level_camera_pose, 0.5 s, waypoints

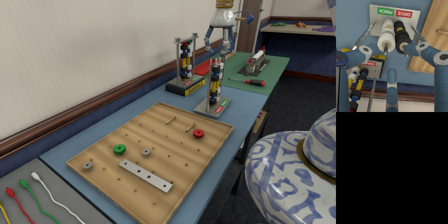R 195 195 758, 0 100 -1, -83 0 -55, 47, tips 0 -31 147, 27 16 146, -27 16 146. Base. Camera 1220, -2 52 85, 100 4 0
R549549439500600499417500445047t500500500i500500500m500500500 B500500500

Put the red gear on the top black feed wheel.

R537549413500600500422500438046i500499500m501500500
